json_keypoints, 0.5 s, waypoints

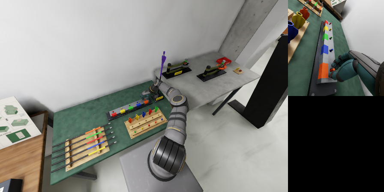R 570 -154 48, 0 0 -100, 56 83 0, 16, tips 12 25 105, 20 53 105, 5 55 105. Base. Camera 10 125 824, 59 -28 -76, -43 -90 0
{"arm": {"points": [570.4, -154.6, 168.1, 560.2, -169.3, 48.1, 580.5, -139.6, 48.2], "thumb": [12.2, 25.4, 104.5], "index": [20.1, 53.4, 105.4], "middle": [5.4, 54.6, 105.2]}, "base": [0.0, 0.0, 0.000]}

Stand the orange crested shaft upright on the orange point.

{"arm": {"points": [570.2, -154.7, 184.0, 559.6, -170.3, 64.0, 581.3, -138.9, 64.0], "thumb": [12.4, 24.5, 104.5], "index": [20.2, 54.8, 105.0], "middle": [5.4, 55.5, 105.2]}, "base": [0.1, -0.5, 0.000]}
